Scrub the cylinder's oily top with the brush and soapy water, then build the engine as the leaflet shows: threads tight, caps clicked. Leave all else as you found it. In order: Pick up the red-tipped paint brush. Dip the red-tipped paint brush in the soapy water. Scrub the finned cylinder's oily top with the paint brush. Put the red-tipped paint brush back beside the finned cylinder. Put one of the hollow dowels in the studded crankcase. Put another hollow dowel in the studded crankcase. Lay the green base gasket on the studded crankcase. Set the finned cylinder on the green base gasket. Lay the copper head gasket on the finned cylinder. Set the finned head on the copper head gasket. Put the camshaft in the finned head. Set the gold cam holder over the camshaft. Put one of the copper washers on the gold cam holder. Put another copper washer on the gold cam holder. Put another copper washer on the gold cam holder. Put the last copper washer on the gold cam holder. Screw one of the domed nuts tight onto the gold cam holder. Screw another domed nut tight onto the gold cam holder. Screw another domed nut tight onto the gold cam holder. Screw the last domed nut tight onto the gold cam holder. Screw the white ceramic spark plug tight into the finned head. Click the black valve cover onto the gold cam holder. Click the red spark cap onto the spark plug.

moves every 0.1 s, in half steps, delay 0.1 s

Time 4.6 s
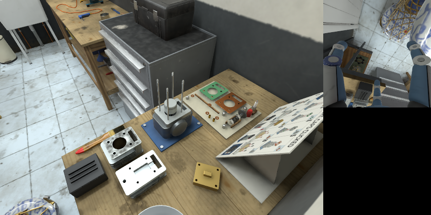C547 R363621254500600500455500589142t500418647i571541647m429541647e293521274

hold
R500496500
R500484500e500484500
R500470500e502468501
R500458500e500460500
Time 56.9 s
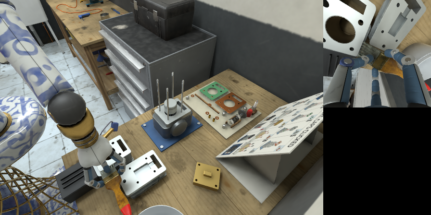C547 R456628303515597482554477419038t500483645i530510649m470511648e397514351

R464492550
R458498559
R458504554
R474510533
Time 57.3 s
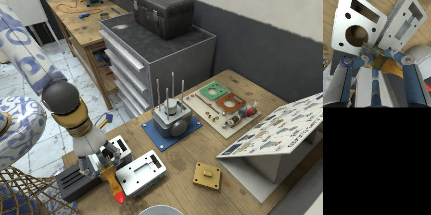C547 R449626312516597482554476420039t500481645i530510649m470511648e391510356

R494514510
R507510494
R513504483t500490502
R523502468t500484503
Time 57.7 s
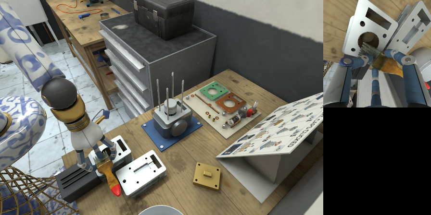C547 R447629316515597482554476419040t500480645i530510649m470511648e390510357

R532502455t500478504
R537502448t500479503
R536500452t500490502
R523492468t500506500
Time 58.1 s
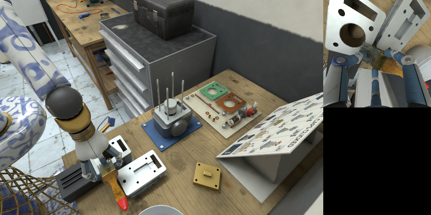C547 R453629307515597482554477419053t500460648i530510649m470510648e395513353

R505484491
R482486525
R464494550
R456498558
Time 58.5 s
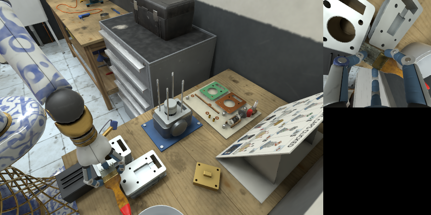C547 R454627306515597482554476419049t500466648i530510649m470510648e395512352

R460502555
R474510533
R492514510
R505510493
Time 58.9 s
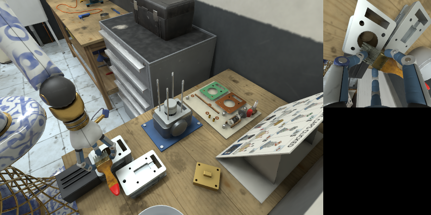C547 R446628316516597482554476419049t500466648i530510649m470510648e388509358

R513502483
R523502468t500513497
R532502456t500520494
R538502450t500524492
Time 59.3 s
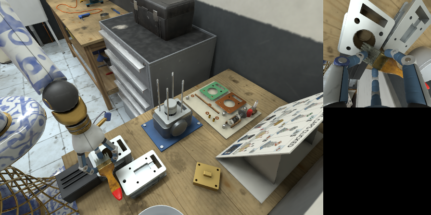C547 R449629313515597482554476419048t500467648i530510649m470510648e392510356

R536502452t500520492
R523492468t500508497
R511484494t500492503
R508488541498500499500
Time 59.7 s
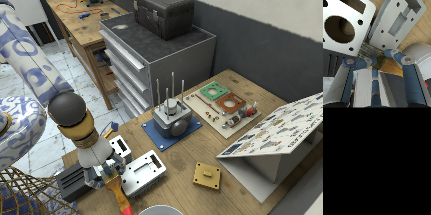C547 R456628303515597482554477419032t500491640i530510649m470510648e397514351

R507498576497500501500
R504508557
R502514518e505512519
R508510490e512512502
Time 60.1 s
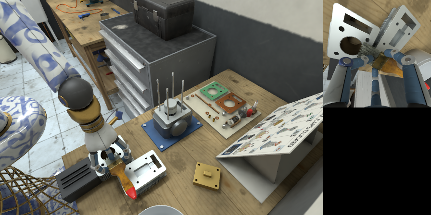C547 R457628314515597481554476420039t500481644i530510649m470510648e395514358

R513502482
R521502472t500486505
R524500466t500479506
R517492477t500472507
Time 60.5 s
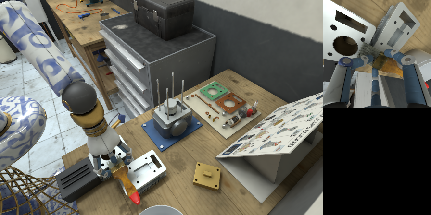C547 R460629311514597481554476419039t500481644i530510649m470510648e398517357

R505488493t500474505
R483488523t500498501
R465496547t500514498
R474506535
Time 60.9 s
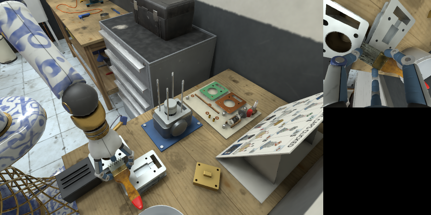C547 R460627310515597481554476420057t500453651i530510649m470510648e398516357

R492514510
R508512490
R514504480
R520504471t500510496
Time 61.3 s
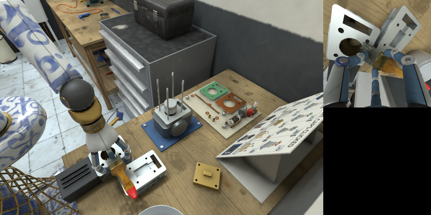C547 R457628314515597481554476420048t500468648i530510649m470510648e396515358

R526502467t500515494
R520494476t500519492
R506484490t500514494
R486470497t500500501
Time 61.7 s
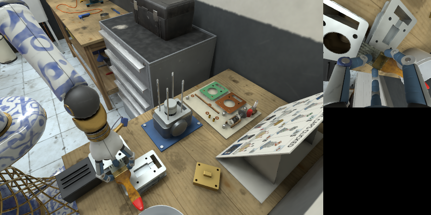C547 R462628308514597481554477419039t500481643i530510649m470510648e400517355

R469460497t500490505
R455444495501500498500
R446434496
R452442497
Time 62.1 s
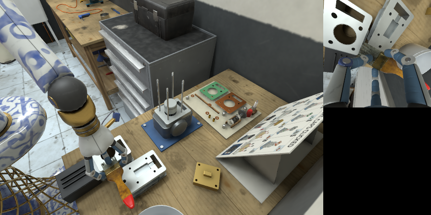C547 R456619307515597481554476420041t500478645i530510649m470510648e392510355

R467458498500500500500
R485478499
hold
R500500500
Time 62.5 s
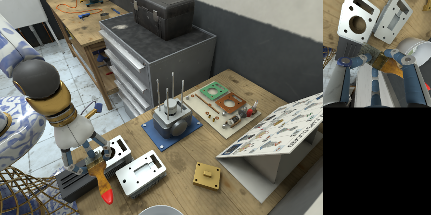C547 R448610306516597482554476420042t500476646i530510649m470510648e382503354

hold
R499498504502502501500
R499500519508518497500
R496504537511534494500
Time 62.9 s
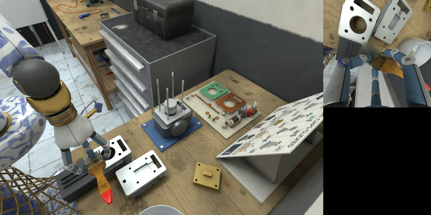C547 R448610307516597482554476419042t500476646i530510649m470510648e382504354

R492514555514548490500
R492526565519558490500
R493534568521562491500
R491538567521562491500
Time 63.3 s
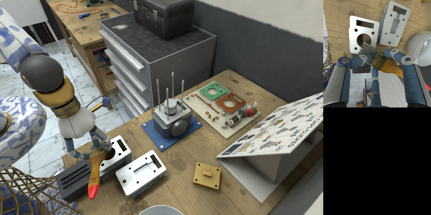C547 R447613318516598487521484404042t500476646i530510649m470510648e380504359

R491540567521562491500
R491540569522562493500
R491542567523562496500
R491544567523562496500
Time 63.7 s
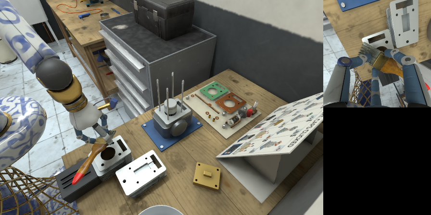C547 R445622334518598495474500404042t500476646i530510649m470510648e381507366

R491548567520562497500
R491550567520560499500
R489556567522560500500
R490560558522556500500e524532526
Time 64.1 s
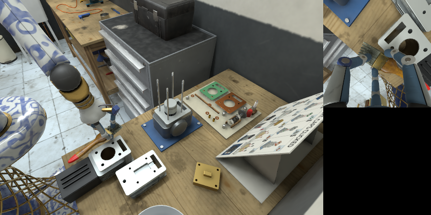C547 R443633349518598502433514428042t500476646i530510649m470510648e384511373

R495560536513534501500e532534517
R499556515504512500500e537530504
R499540502502502501500e529522498
R499524497e517514496
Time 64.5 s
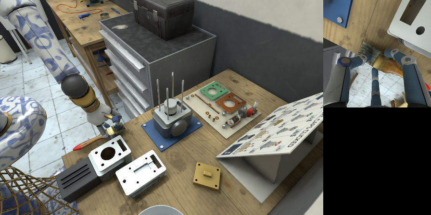C547 R442646358519598507415520451042t500476646i530510649m470510648e390518377

Re508506497
R500500500
hold
hold
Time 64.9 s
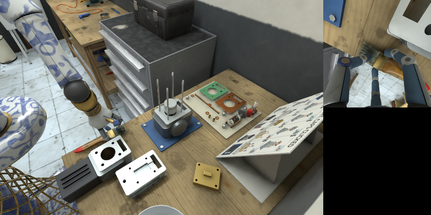C547 R442650358519598507415520451042t500476646i530510649m470510648e392520377

R500500500t500488500i497501499m502502499
Rt500472499i516509500m482511499
Ri520512499m480512499
Rt500492500i521512498m479512498
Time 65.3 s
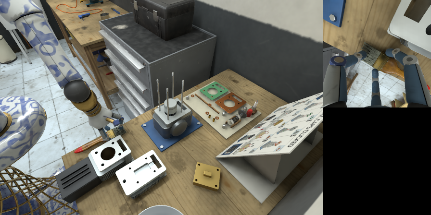C547 R442650358519598507415520451066t500458646i537514649m463515648e392520377

Rt500504501i502505499m498504500
Ri492500499m508500500
Ri483498498m511498500
Ri491499499
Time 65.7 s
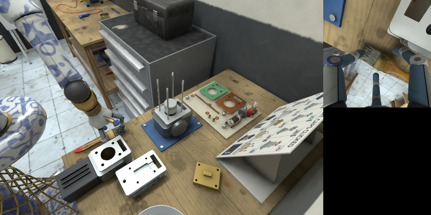C547 R442650358519598507415520451074t500457646i540521647m458522647e392520377

Ri497500499m504500499
Rm502500500
hold
hold
R500480500t500505500i495497500m505498500
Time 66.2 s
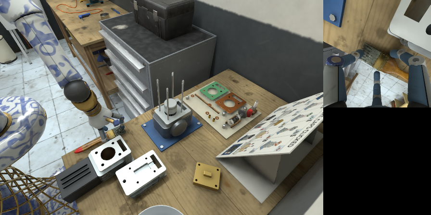C547 R442650358519598507415520451070t500457646i536521646m462521647e392520377

R500456500t500511500i490494500m510495500
R502432501501500498500t500512500i490494500m511494499
R502414501t500512500i490494500m511494500
R502396501t500512500i490494500m511494500
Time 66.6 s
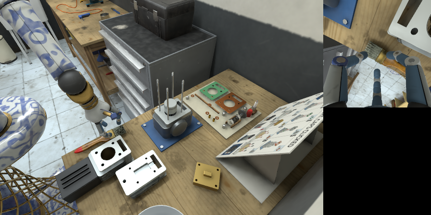C547 R442638358520598508416521450049t500468646i528516646m471516647e386515376

R500386500500502500500t500512500i490494500m510494500
R496388483500506500500t500503500i498499500m503498500
R491402462499512502500t500512495i485491493m516491492
R480442428499522502500t500502500i498499500m502499500
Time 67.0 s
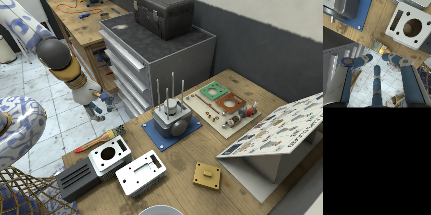C547 R441614355520598507414521453027t500479646i519511646m481511647e370504373

R470482399500530500500t500502501i498499501m502499501e491486473
R468498389500532500500t500507498i491495496m509495496
R471500397499530502500t500525485i470483477m530482477
R477500420499524502500t500503498i496498498m504497498
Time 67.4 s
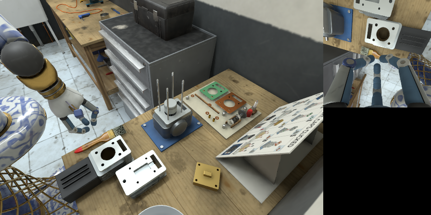C547 R435610334521598503406521473006t500488644i509505643m491505643e366500366

R486500447497516501500t500491505i509506506m491506506
R491500473497510501500i510506506m490506506
hold
R501500498i503502501m497502501
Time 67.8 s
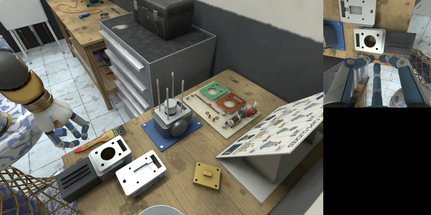C547 R432610324521598501404520483015t500484646i513507646m487507646e368500363

hold
hold
B502501500
B506502500
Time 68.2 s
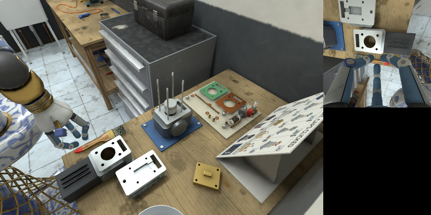C547 R432610324520598500404520483019t500483647i515509646m485508646e368500364

B511504500
B515506500
B519507500
B523509500
